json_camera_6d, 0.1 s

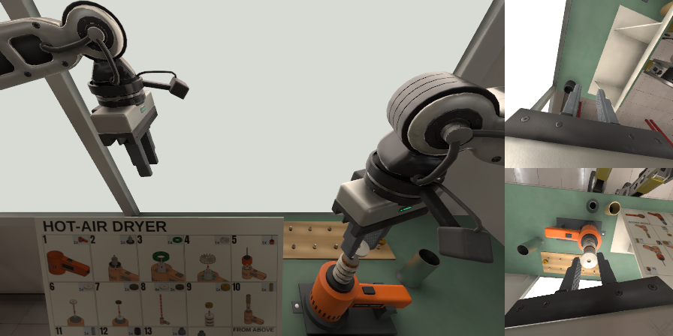R 165 116 311, 0 79 61, -95 19 -24, 30. L -198 -8 385, 0 80 61, 8 60 -79, 28. Base. Head 9 37. Camera 1358, 0 -80 -61
{"right": {"position": [0.165, 0.116, 0.311], "rotation": [0.310, 0.579, -0.754, -0.951, 0.192, -0.244], "gripper": 0.030}, "left": {"position": [-0.198, -0.008, 0.385], "rotation": [0.996, -0.050, 0.068, 0.084, 0.603, -0.793], "gripper": 0.028}, "base": [0.000, 0.000, 0.000], "head": [0.163, 0.651]}

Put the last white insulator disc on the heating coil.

{"right": {"position": [0.164, 0.118, 0.314], "rotation": [0.311, 0.578, -0.754, -0.950, 0.192, -0.245], "gripper": 0.020}, "left": {"position": [-0.198, -0.008, 0.385], "rotation": [0.996, -0.051, 0.066, 0.084, 0.604, -0.793], "gripper": 0.028}, "base": [0.000, 0.000, 0.000], "head": [0.163, 0.650]}
